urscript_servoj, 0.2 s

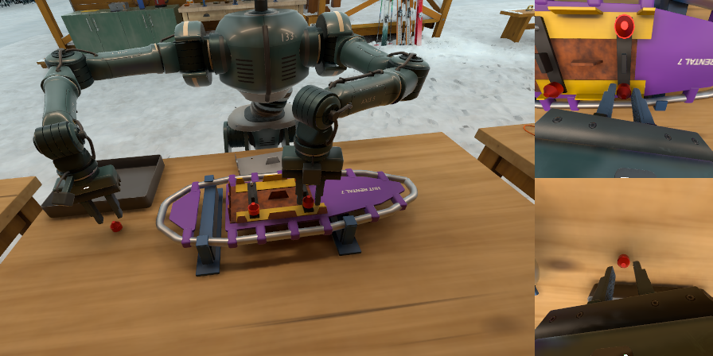R joints 101 70 -110 92 -86 80 4, 456 -425 53, 1 1 -100, 29 -96 -1, 32. L joints 88 15 -83 74 87 -96 -133, 524 43 107, -1 0 -100, 22 98 0, 28. Torso joints 340. Base. Camera 917 -69 501, -77 5 -64, 10 99 -4
servoj([1.7577, 1.2270, -1.9166, 1.6085, -1.5072, 1.3912, 0.0712]) # right
rq_move(180) # right
servoj([1.5386, 0.2595, -1.4541, 1.2977, 1.5155, -1.6704, -2.3250]) # left
rq_move(191) # left
set_torso([0.340])
set_base([0.000, 0.000, 0.0000])

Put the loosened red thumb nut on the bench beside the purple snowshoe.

servoj([1.7564, 1.2269, -1.9171, 1.6081, -1.5075, 1.3896, 0.0711]) # right
servoj([1.5436, 0.2616, -1.4631, 1.2990, 1.5233, -1.6627, -2.0020]) # left
rq_move(255) # left
